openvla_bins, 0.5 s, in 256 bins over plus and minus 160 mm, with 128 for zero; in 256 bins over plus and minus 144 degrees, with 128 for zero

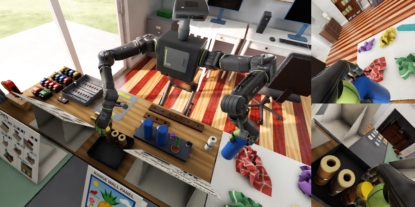R -282 162 915, -6 69 72, -37 66 -66, 33, tips 15 23 124, 22 70 126, 5 72 125, -12 64 122, -28 66 109. L 355 160 656, -6 68 73, -99 -12 3, 51, tips 15 -14 124, 21 -79 125, 4 -81 125, -13 -74 122, -28 -76 109. Base. Camera 891, 5 -69 -72

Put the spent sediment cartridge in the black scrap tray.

128 129 131 128 128 128 85 125 99 139 129 147 134 128 141 132 128 129 128 128 129 128 128 128 128 128 128 128 96 128 128 128 128 128 128 128 128 128 128 128 128 128 128 128 128 128 128
